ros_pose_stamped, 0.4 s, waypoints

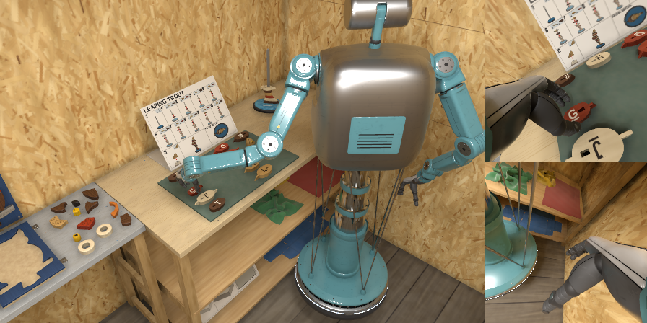R 100 -281 638, -28 3 -96, 91 34 -25, 96, tips 15 -12 123, 21 106 124, 4 106 125. L -114 677 897, 18 -14 -97, -61 -79 1, 47, tips 15 -16 125, 22 -78 126, 4 -77 125. Base. Camera -1324 355 1950, 79 7 -61, 5 -100 -5
right_pose: {position: {x: 0.0997, y: -0.2811, z: 0.6376}, orientation: {x: -0.569, y: -0.810, z: 0.066, w: 0.125}}
right_gripper: {position: 0.0960}
right_thumb: {thumb_x: 0.0151, thumb_y: -0.0120, thumb_z: 0.1231}
right_index: {index_x: 0.0212, index_y: 0.1056, index_z: 0.1242}
right_middle: {middle_x: 0.0041, middle_y: 0.1062, middle_z: 0.1253}
left_pose: {position: {x: -0.1142, y: 0.6772, z: 0.8967}, orientation: {x: 0.941, y: -0.318, z: 0.109, w: 0.040}}
left_gripper: {position: 0.0469}
left_thumb: {thumb_x: 0.0148, thumb_y: -0.0158, thumb_z: 0.1247}
left_index: {index_x: 0.0216, index_y: -0.0780, index_z: 0.1259}
left_middle: {middle_x: 0.0037, middle_y: -0.0773, middle_z: 0.1253}
base: {forward: 0.0000, left: 0.0000, turn_left: 0.000}

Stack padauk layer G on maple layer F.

right_thumb: {thumb_x: 0.0150, thumb_y: -0.0119, thumb_z: 0.1231}
left_pose: {position: {x: -0.1067, y: 0.6718, z: 0.8729}, orientation: {x: 0.941, y: -0.319, z: 0.110, w: 0.040}}
left_thumb: {thumb_x: 0.0149, thumb_y: -0.0154, thumb_z: 0.1246}
left_index: {index_x: 0.0216, index_y: -0.0785, index_z: 0.1258}
left_middle: {middle_x: 0.0038, middle_y: -0.0782, middle_z: 0.1251}
base: {forward: -0.0001, left: 0.0001, turn_left: 0.000}
